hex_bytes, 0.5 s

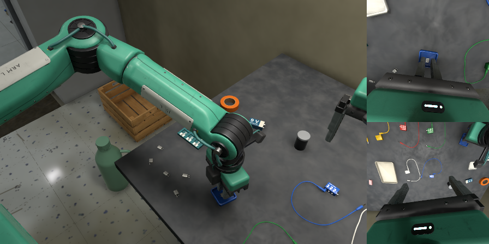R 291 425 313, 0 100 0, -78 0 62, 110. L 70 671 385, 0 100 0, 43 0 -90, 15. Camera 1497, -3 73 68, 100 5 0

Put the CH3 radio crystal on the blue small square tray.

8008008008008008000007F28003A37FA80B800801
